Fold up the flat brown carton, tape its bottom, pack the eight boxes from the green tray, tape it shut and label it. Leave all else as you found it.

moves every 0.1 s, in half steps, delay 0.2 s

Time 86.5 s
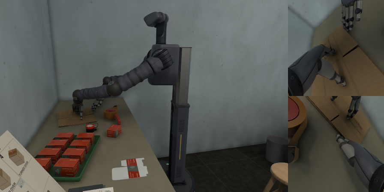C515 R418621641524596516421529446026t555604574i527641600m504649607r482642601l461622587e480566703 L385624590496600505538506408096t515512623i521394624m504393625r487393622l472396602e459558527

R472462484m501508490r501505493 Lt500476504
R467460480m501510487r500502497 Lm502512501
R469468479m501512485r499500499
R478484485m503513484
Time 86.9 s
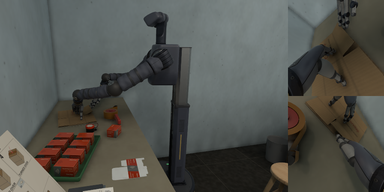C515 R416614640525595517422530446025t555604574i527641600m504647610r483647596l461622587e477565702 L385624590496600505538506408096t515512623i521394624m504393626r487393622l472396602e459558527

R495496499m503512484r499501498
R517496518m503511485r500501498 Lm502511502
R530504527m502509486r500501498
R528528528m500505491
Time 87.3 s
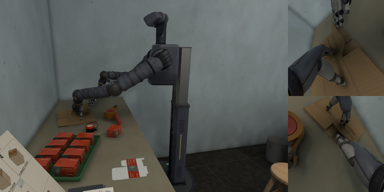C515 R414610638525596516422530446028t555604574i527641600m504653603r482644599l461622587e475564701 L384624590497600505538506408096t515513623i521394624m504394625r487393622l472396602e459558527

R519548521m499499501 Lm502511502
R507552517498500501500m499497504
R500550512496500505500m499498503r500503497
R494546510495500507500 Lt500476505
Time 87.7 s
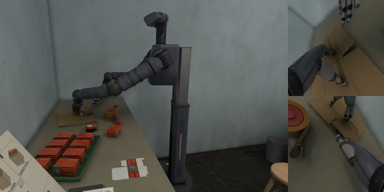C515 R421615643523596516422528445030t555604574i527641600m505656599r483642601l461622587e483564708 L385624590497600505538506408096t515512623i521394624m505394625r487393622l472396602e459558527

R491536508495500507500r500503496
R490520503r500502497
Rr500500499 Lt500477504m501510502
Rr500499501
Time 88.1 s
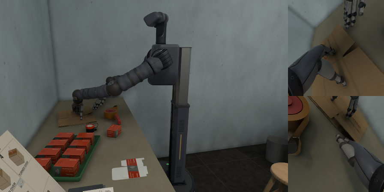C515 R421623645518598513420522444030t555604574i527641600m505655600r482645597l461622587e487566709 L384624590496600505538506408096t515512623i521394624m505394625r487393622l472396602e459558527

Rr500499501
R488504500
R477508497498498501500i500500499 Lm501510503
R470510492 Lt500478505
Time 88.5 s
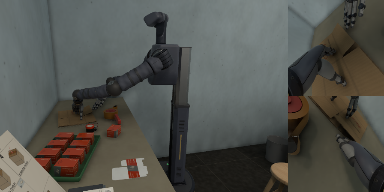C515 R421623645518598513420522444030t555604574i527641600m505655600r483645597l461622587e487566709 L385624590497600505538506408096t515512623i521394624m504394625r487393622l472396602e459558527

R469506490i500500499
R469506490i500504495
R469508490 Lt500479504m501509502
R474514492m500499501 Lt500480504
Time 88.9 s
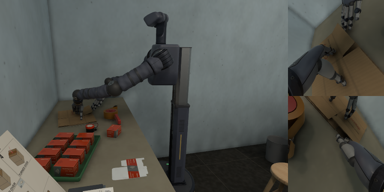C515 R416624643517598512421521443028t555604574i526639603m505655600r483645597l460622586e484567705 L385624590496600506538507408096t515512623i521394624m504394626r487393622l472396602e459558527

R484520496m500500499 Lm501509501
R490526499m500499500r499502498l500501499
R493532500m499499501 Lt501480504
R495532499m499498503l499501498 Lm502508501
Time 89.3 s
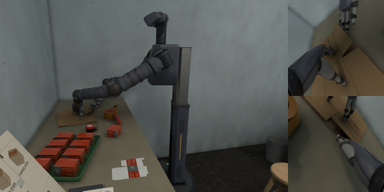C515 R413626642516598511420520443029t555604574i526640601m505656599r483644598l460622586e483568703 L385624590496600505538506408096t514512623i521394624m504394626r487393622l472396602e459558527

R496528500i501503496m498498503l499502497
Ri501503495m498496505r500499501l499501498 Lt503480504
Ri501503495m498495506r501499501l500502498 L503542498
Ri501503495m498494507l500501499
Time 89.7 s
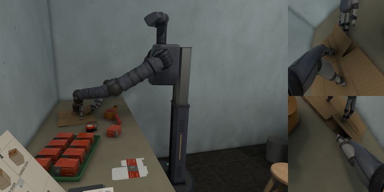C515 R412628642513599509420516442031t555604574i526641600m505657597r482646597l460622586e484569704 L385624590496600505538506408096t513512623i521394624m503395625r487393622l472396602e459558527

Ri501503495r501499501l500501498 L504528495506498494500
R496522500i501502495m498494507l500502498 L505500488510492489500t503480505m503507502
Ri501502495m498494508 L504472479520478479500t505482504
Ri500501498l500501498 L503456470538458462500t505488502m500498500
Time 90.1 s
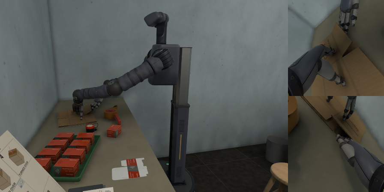C515 R412628642512599509420515442031t555604574i527642599m505657598r482645597l460623586e484569704 L385624589497600505539506408096t512511623i521394624m504395625r487393622l472396602e459558527

Ri500500501m499492510l499501498 L506456459550444447500t502505499m498494499
Ri499498503r500498502 L509456456552440442500t499516497m498493498
Ri500499502m500490511l500502498 L511462456552442442500t498516497e537516441
Rm500490512l500502498 L518466459552442442500t498510497
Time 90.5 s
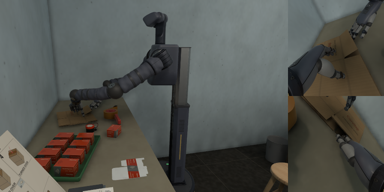C515 R411628642512599509420516442032t555604574i527644595m503658596r483645597l460622586e484569703 L388614583521591537570512430088t517499626i521394624m505397626r487393622l472396602e464561513

Rm500489512r500498502 L525470460551442440500
Rm500488513r500498502l500501498 L533472462549442441500
Rm501487514r500498503 L536474463550440443500
Rm501486514 L537474464552440442500e577508430
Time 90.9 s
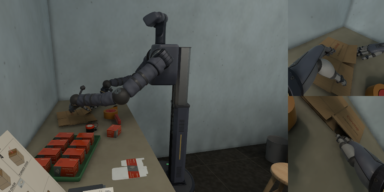C515 R411628642512599509420516442032t555604574i527644597m503657597r483644598l460624584e484569703 L393605576528556578595494470096t515512623i521394624m504394625r487393622l472396602e477566498

Rm501485515r500499502l499501499 L537472469552442442500e571492431
Rr500500501 L538472471552442442500e562474431
L536476474546450448500
Rr500498502l500501498 L525482483532464463500
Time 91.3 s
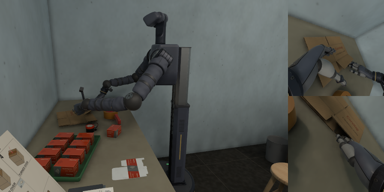C515 R411628641512599509420515442031t555604574i527644597m504656598r483644599l460623586e484569703 L401596569501514599590457505096t515512623i521394624m504394625r487393622l472396602e493564482

Rr500500499 L516486491522476473500
Rm502485515 L513488495519480477500
Rr500502497l500501499 L513490495520480479500
Rl500502498 L516488491521476476500
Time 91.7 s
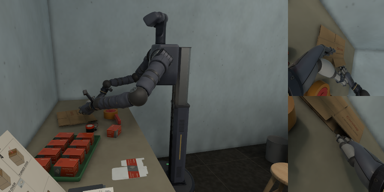C515 R411628641512599509420515443031t555604574i527644597m504656599r483643600l460623586e484569703 L406592565478495597574434513096t515512623i521394624m504394625r487393622l472396602e495555475

Rm501485516r499502497l500501498 L522482487528468465500e481428483
Rm501484516r499502496l500502498 L528476481535458456500e501444481
Rm501483517r499502496 L527484487528466465500e503466489
Rm501482517r499502495l500501498 L509496492513484483500e501484495
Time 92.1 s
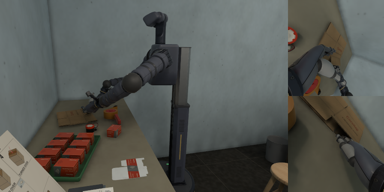C515 R410628641512599509420515443031t555604574i527644597m504656599r483643600l460623585e484569703 L409587562457484589557419513096t515512623i521394624m504394625r487393622l472396602e489538471

Rl499501498
Rm502481518 L497502502
Rr501500500l499502498
Rm502480518r500501500 Lt500501500
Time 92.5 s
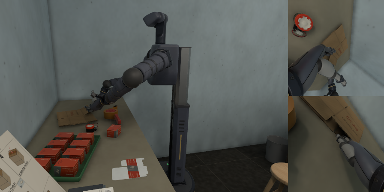C515 R410628641512599509420515443031t555604574i527644597m504655600r482644597l460622586e484569703 L412585560441482578541409510096t515512623i521394624m504394625r487393622l472396602e489533469

Lt510495502i500495498m500498500
Rm501480519 Lt543468499i502485493m500488498r499495498l499499499
Rm501480518r500500501 Lt559437483i504470481m500475494r498486495l496494496
Rm501479518 Lt543414462i505472479m500463483r497472485l492487490
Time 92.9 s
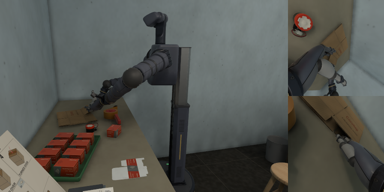C515 R410628641512599509419515443030t555604574i527644597m504655600r482644598l460624584e484569703 L412585560441482578541409510096t522509624i521391623m504392625r487393621l472396602e489533469

Rm501479519r500501499 Lt498415453i504478479m500469481r496471481l491485487
Li502490489m500482486l492488488
Lm500492492r498491491
Rm502479518 Lr499496495
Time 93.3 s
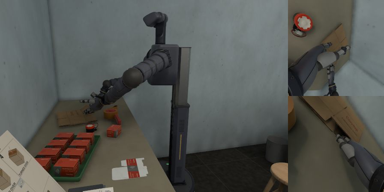C515 R410628641511599509419514443030t555604574i527644597m504654601r482644598l460624584e484569703 L412585560441482579541409510039t571410583i526361602m504352607r483362604l464384593e489533469

Lt496497499r500497497l499497496
L498500504t498499500
Rm502478518 L499496514503504501500t498500501
L502490527506508503500t501500500
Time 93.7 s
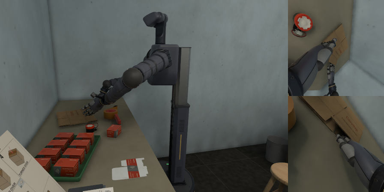C515 R410628641511599509419514443030t555604574i527644597m504654601r483644598l460624584e484569703 L412585560441482579541409510028t557397575i526360601m504347602r482356598l461381590e489533469

L507484540509512504500t500500499
Rm501479518 L511478551512516505500
Rm501478519 L515472561513520506500
L519468568514524508500
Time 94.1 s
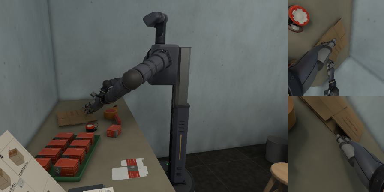C515 R410628641511599509419514443030t555604574i527644597m505653601r483645597l460624584e484569703 L413582565446477581543410503028t556396575i526360601m504347602r483355597l461381590e488535470

L523464570517526509500
L523462567517526509500
L525462562512524509500
L522464554511520510500
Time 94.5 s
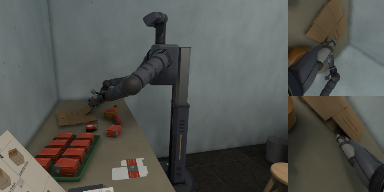C515 R410628641511599509419514443030t555604574i527644597m504654601r483645597l460624584e484569703 L419574582464463586548414483028t555396574i526360601m504347602r483355597l461381590e489547474

L519468544510518508500e519560524
L514476531505514509500e527564526
L503486517500506507500e534564526
L495494503498500504500e538564529
